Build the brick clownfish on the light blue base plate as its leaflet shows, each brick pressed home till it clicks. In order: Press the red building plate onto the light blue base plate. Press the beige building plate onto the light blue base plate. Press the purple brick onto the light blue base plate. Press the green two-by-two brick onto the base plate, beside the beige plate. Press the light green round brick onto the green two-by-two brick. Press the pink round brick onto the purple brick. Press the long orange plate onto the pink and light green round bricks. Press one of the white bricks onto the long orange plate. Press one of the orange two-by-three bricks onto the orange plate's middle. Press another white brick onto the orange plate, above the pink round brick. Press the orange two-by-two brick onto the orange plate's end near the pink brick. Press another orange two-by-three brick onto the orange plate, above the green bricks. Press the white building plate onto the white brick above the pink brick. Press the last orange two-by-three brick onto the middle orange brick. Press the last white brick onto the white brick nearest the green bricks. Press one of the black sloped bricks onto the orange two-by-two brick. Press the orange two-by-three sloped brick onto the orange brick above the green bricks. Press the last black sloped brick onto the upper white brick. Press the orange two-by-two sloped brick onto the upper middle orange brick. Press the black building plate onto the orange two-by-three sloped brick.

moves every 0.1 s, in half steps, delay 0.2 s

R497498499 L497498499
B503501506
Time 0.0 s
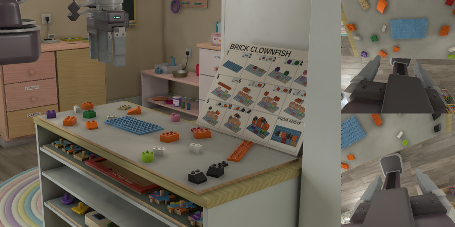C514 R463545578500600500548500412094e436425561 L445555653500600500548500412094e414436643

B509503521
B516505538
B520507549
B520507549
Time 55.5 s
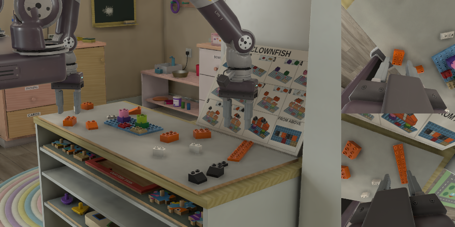C514 R547593589499600500592501461046e497492577 L416599662500600500599500489046e419472665

R498514501
hold
hold
hold
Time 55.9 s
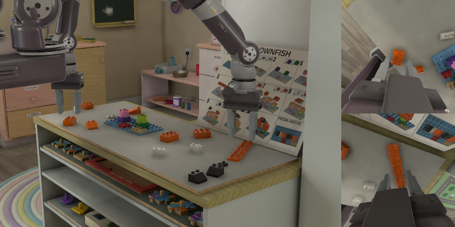C514 R548599588499600500592501461046e498495577 L416599663500600500599500489046e419472665

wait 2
R496498502 L496498502
hold
R496496502
L498500501
hold
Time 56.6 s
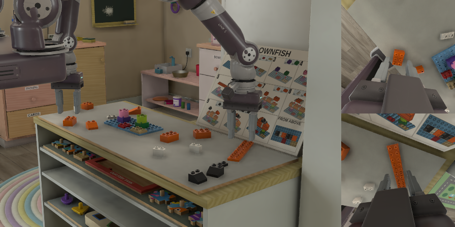C514 R548599588500600500592500461046e498495577 L416599663500600500599500489046e419472665

R497500499
R497506499
R497514499499498498500
R497522499
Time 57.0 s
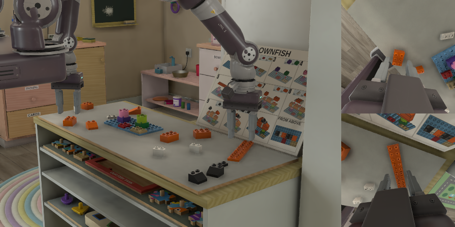C514 R548599588500600500592500461046e498495577 L416599663500600500599500489046e419472665

R498528501
R498528501
R497522499
R497514499
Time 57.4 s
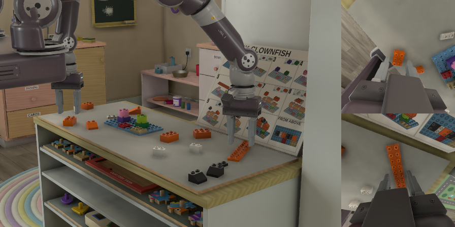C514 R548605588500600500592500462046e498501577 L416599663500600500599500489046e419472665

R498506501
hold
R497498499
R497498499500500500460
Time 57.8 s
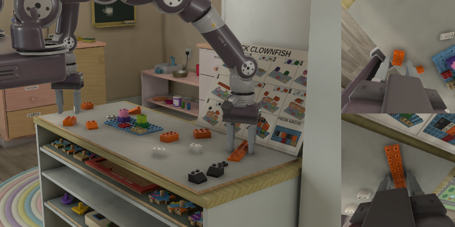C514 R548608588500600500592500462046e499503577 L416599663500600500599500489046e419472665

R497498499500500500460
R498498501500500500462
hold
hold
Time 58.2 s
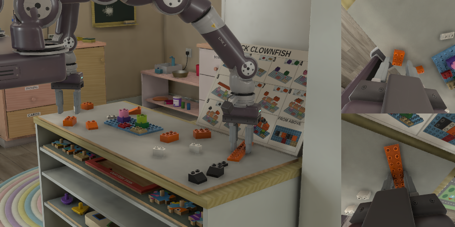C514 R548608588500600500592500462031e499503577 L416599663500600500599500489046e419472665

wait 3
R486484509500496500500
R472468520500490500500
R449446538500480500500
R430430556500472500500
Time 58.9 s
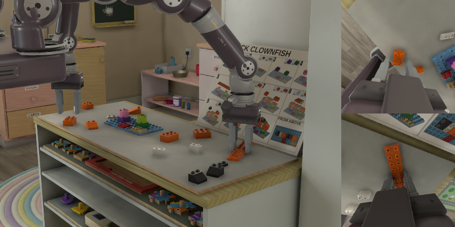C514 R547606590500600500593500464031e497498579 L416599663500600500599500489046e419472665

R409434573501466502500
R396452584499460503500
R393474587499458503500
R392490588501456502500
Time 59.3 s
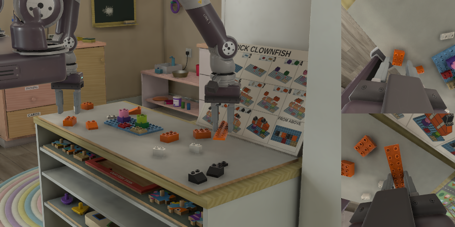C514 R531593603501600500599499485031e488480588 L416599663500600500599500489046e419472665

R392498588501456502500
R392498588501456502500
R392500588501456502500
R392500588501458502500
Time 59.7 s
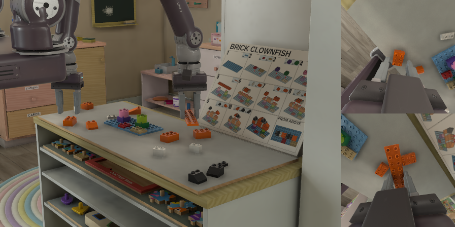C514 R509591622501600499599499517031e476475602 L416599663500600500599500489046e419472665

R392500588501458502500
R395498586501458502500
R404498578502462504500
R417498567502466504500
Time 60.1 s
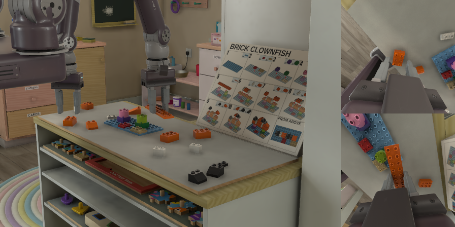C514 R486592641501600499588500547031e461475614 L416599663500600500599500489046e419472665

R440500547501476502500
R463502529503486501500
R483506515503492501500
R495512503
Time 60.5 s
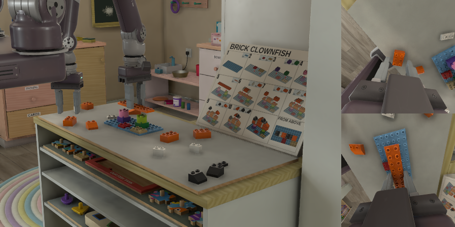C514 R471592654500600499576500564031e453476620 L416599663500600500599500489046e419472665

R499508498500500500500
R499502498
hold
hold
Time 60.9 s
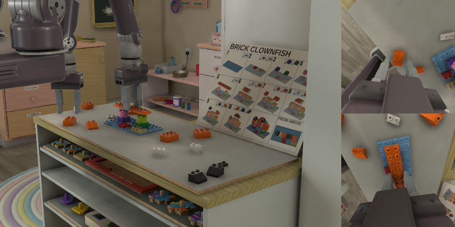C514 R470594655500600500575500566031e453478621 L416599663500600500599500489046e419472665

hold
hold
R501498497
R502498495
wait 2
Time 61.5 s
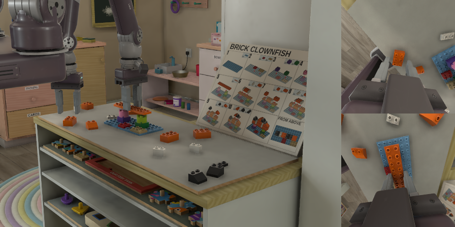C514 R470594655500600500575500566031e453478621 L416599663500600500599500489046e419472665

hold
R499502498
R499506498
R499506498
R500506500
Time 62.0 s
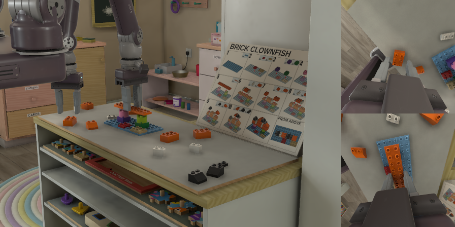C514 R470594655500600500575500566031e453478621 L416599663500600500599500489046e419472665

R502504499
R502504499
R497502499
R495502498
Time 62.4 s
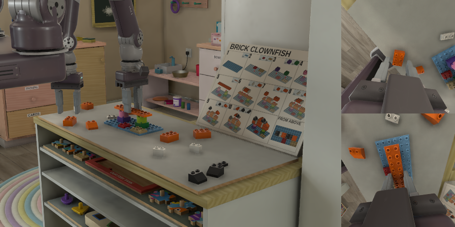C514 R470596655500600500575500566031e453479622 L416599663500600500599500489046e419472665

R496502495
R499502494
R500504496
R499504498
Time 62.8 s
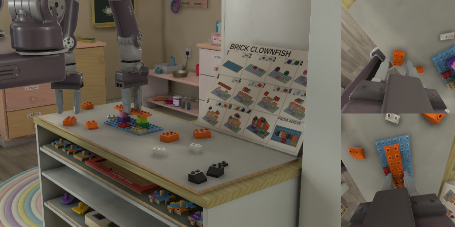C514 R470596655500600500575500566031e453479622 L416599663500600500599500489046e419472665

R499508498
R499512498
R499516498
R499520498
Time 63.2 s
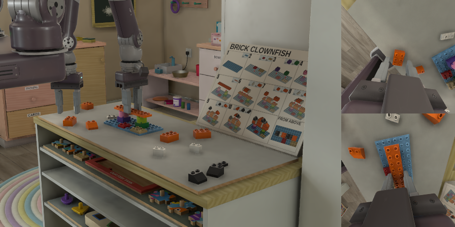C514 R470596655500600500575500566031e453480622 L416599663500600500599500489046e419472665

R499522498
R499522498
R499520498
R499522498
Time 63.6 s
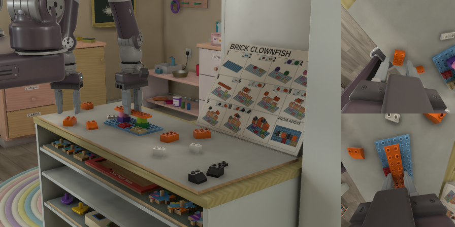C514 R470597655500600500575500566031e453480622 L416599663500600500599500489046e419472665

hold
hold
R499510498
R499500498500500500515
R499498498
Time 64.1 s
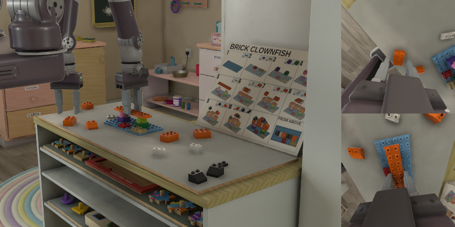C514 R470597655500600500575500566031e453480622 L416599663500600500599500489046e419472665

hold
hold
R496494497
R500486496500502500500
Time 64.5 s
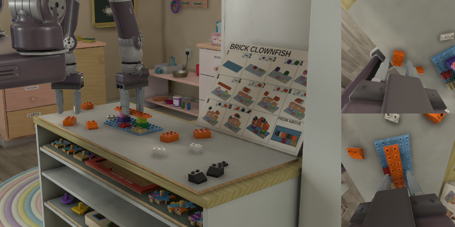C514 R470597655500600500575500566046e453480622 L416599663500600500599500489046e419472665

R502476490500504500500
R508470471500512500500
R515470448500522500500
R525480419500536500500
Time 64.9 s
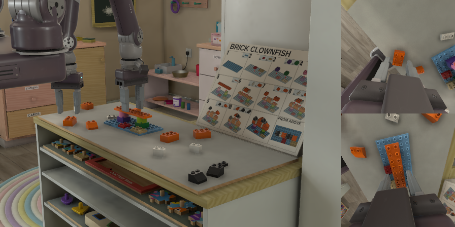C514 R471592652500600500578500563046e454476619 L416599663500600500599500489046e419472665

R532492396500546500500
R536498382500552500500
R538500377498554501500
R539500374498556501500e553482441 Le499500498
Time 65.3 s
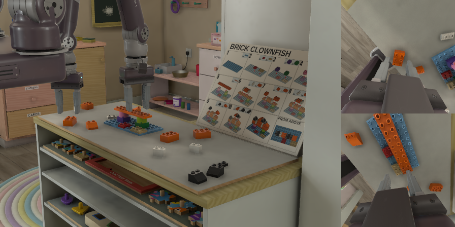C514 R477590632500600501594500535046e460469609 L416599663500600500599500489046e419472665

R538500373497556499500
R539500374497556499500
R536500378498554501500
R532502391499548498500
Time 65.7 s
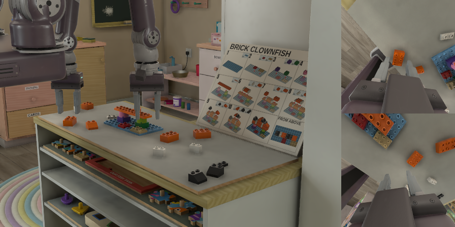C514 R486590605500600500600500494046e471465594 L416599663500600500599500489046e419472665

R527510409499540498500
R519524438498528501500
R510536462498516501500
R505536482499508498500
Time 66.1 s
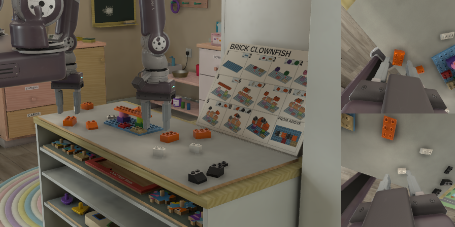C514 R492593586499600501594501465046e479467581 L416599663500600500599500489046e419472665

R499526494e506526499
R497512499e500514500
Re496504500 Le504500503
hold
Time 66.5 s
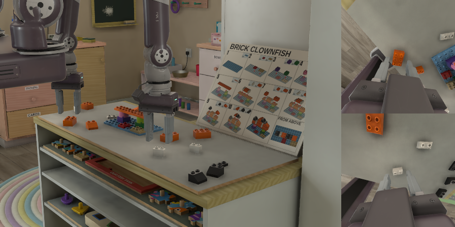C514 R492599583500600500592500462046e481473580 L416599663500600500599500489046e418472665

hold
hold
hold
hold
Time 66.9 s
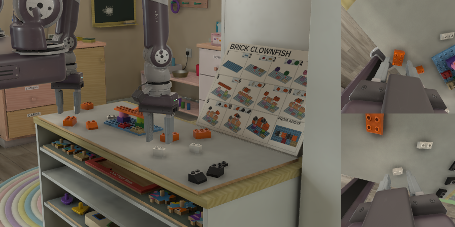C514 R493599583500600500593500462046e481473580 L416599663500600500599500489046e419472665

hold
R498498501
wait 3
R497506499
R497514499
R497524499
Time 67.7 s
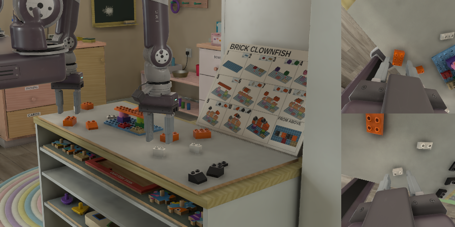C514 R493599583500600500593500462046e481473580 L416599663500600500599500489046e419472665

R497528499
R497526499
R498522501
R497514499
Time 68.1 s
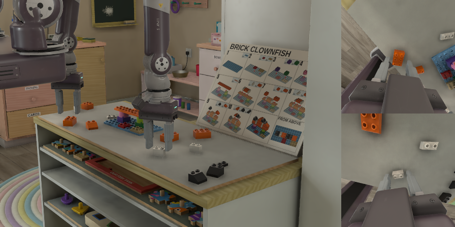C514 R493605583500600500593500462046e483479581 L416599663500600500599500489046e419472665

R497506499
hold
hold
R500498500500500500460
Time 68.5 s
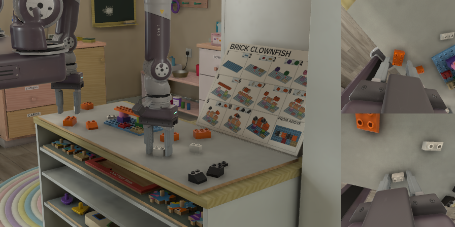C514 R492607583500600500593500462046e484481581 L416599663500600500599500489046e419472665

R500498500500500500460
R498498501500500500469
R497498499
hold
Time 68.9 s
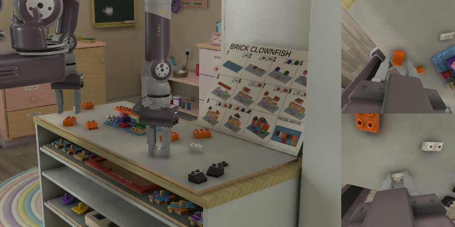C514 R492607583500600500593500462031e484481581 L416599663500600500599500489046e419472665

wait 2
R494488512500494500500
R490472529500486500500
R482448555500474500500e459456535
R476432578500462500500e440444547
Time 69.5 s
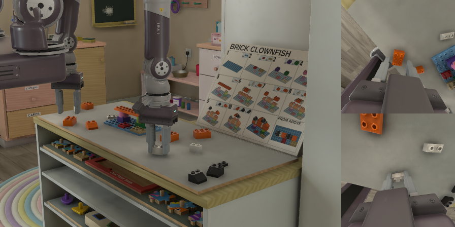C514 R492605586500600500594500467031e482478583 L416599663500600500599500489046e419472665

R467432602500450500500
R465442619501442502500
R464464627501440502500
R463484629501438502500
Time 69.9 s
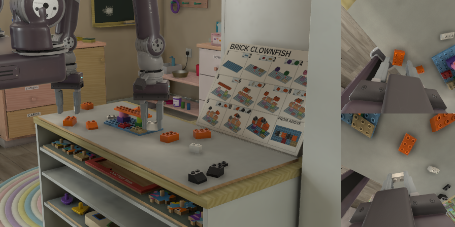C514 R486591607501600499600499501031e469467595 L416599663500600500599500489046e419472665

R463496629501438502500
R463498625503440501500
R466500610503446501500
R471500592503454501500
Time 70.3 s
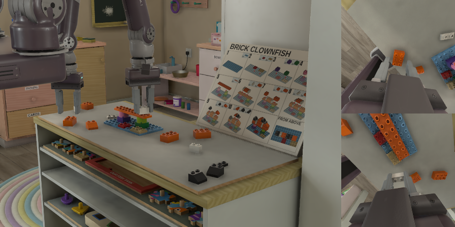C514 R478589635500600499590500544031e459470610 L416599663500600500599500489046e419472665

R480500565503468501500
R488500539503482501500
R494506516503492501500
R499512503
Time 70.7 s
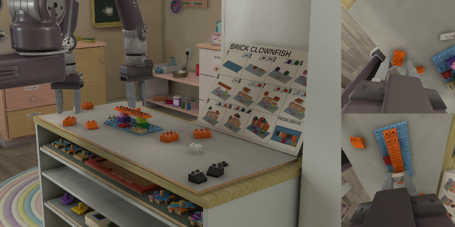C514 R474590649500600500576500565031e455474617 L416599663500600500599500489046e419472665

R499508498500498500500
hold
hold
hold
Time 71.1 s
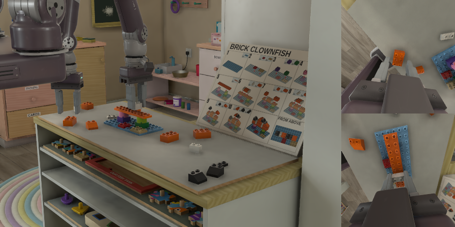C514 R474591650500600500575500567031e455475617 L416599663500600500599500489046e419472665

hold
hold
R501500497
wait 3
R497500499
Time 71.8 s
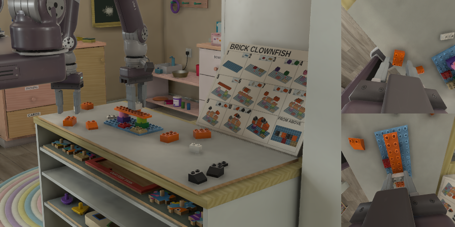C514 R474592650500600500575500566031e455476617 L416599663500600500599500489046e419472665

R497504499
R499506498
R499504498
R501504497
R502504499
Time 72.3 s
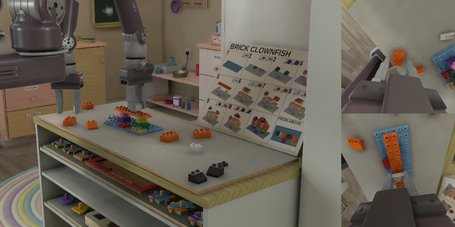C514 R474593650500600500575500566031e455477618 L416599663500600500599500489046e419472665

R498502501
R495500498
hold
R499500494
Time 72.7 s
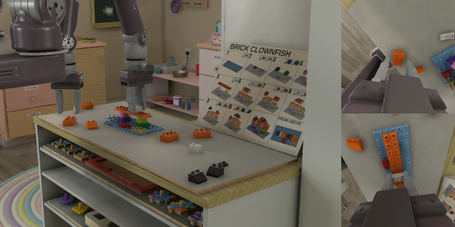C514 R474594650500600500575500566031e455477618 L416599663500600500599500489046e419472665

hold
R499502498
R500508500
R500510500
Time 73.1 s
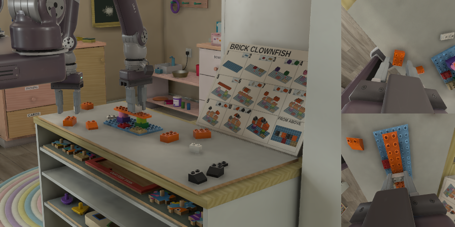C514 R474594650500600500575500566031e455477618 L416599663500600500599500489046e419472665

R500508500
hold
hold
R500502500 L500506500
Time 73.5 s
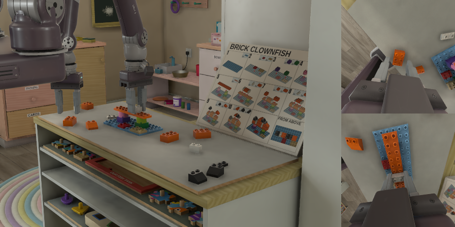C514 R474594650500600500575500566031e456478618 L416599663500600500599500489046e419472665

R499498498 L499514498
L499522498
R499498498500502500515 L499528498
L498528496
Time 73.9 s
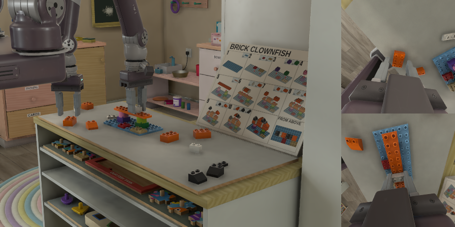C514 R474594650500600500575500566031e456478618 L416602663500600500599500489046e420475666

L499522498
L499512498
L499506498
hold
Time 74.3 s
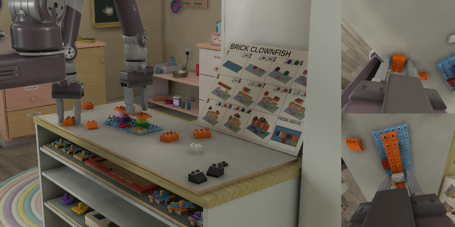C514 R474594650500600500575500566046e456478618 L416607663500600500599500489046e422481667

hold
L499498498500500500460
L499498498500500500460
L499498498500500500462
